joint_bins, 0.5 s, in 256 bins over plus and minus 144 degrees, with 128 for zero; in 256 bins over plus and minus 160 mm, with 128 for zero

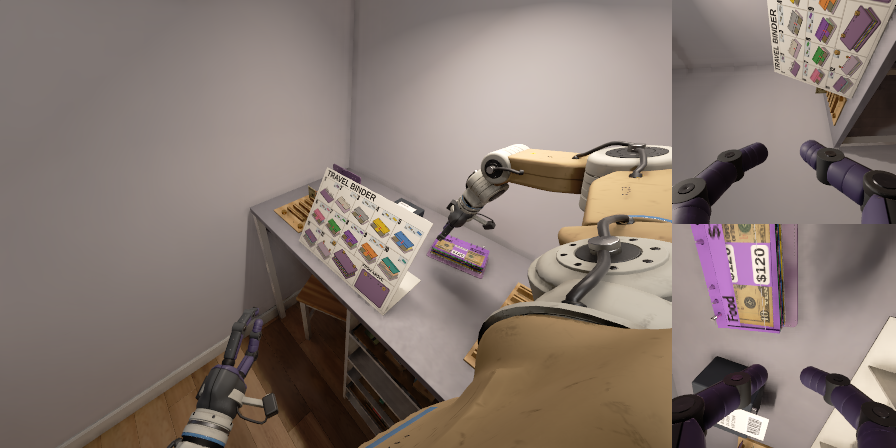R joints 55 89 -74 73 -51 0 -26, 318 -711 143, 32 -18 -93, -16 96 -24, 24, tips 0 -21 146, 0 20 147. L joints 33 14 -97 101 43 -17 27, 367 -105 229, 66 -75 0, 0 0 -100, 24, tips 0 20 146, 0 -20 146. Torso joints 697. Base. Head -40 39. Camera 76 -59 668, 59 -50 -63, -65 -76 0

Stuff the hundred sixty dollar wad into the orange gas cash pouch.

128 128 128 128 128 128 128 49 128 128 128 128 128 128 128 128 128 128 128 128 128 48 128 128 128 128 128 128 128 176 115 128 128 128
